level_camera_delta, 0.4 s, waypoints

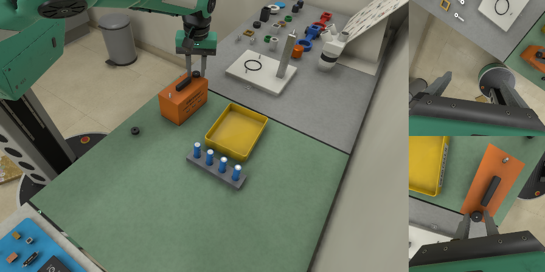R -13 472 633, -1 100 -1, -100 -1 3, 30. L -30 277 921, 0 100 0, -19 0 -98, 110. Camera 582, 2 78 63, 100 -3 0

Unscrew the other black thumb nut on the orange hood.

R501503500501501499484
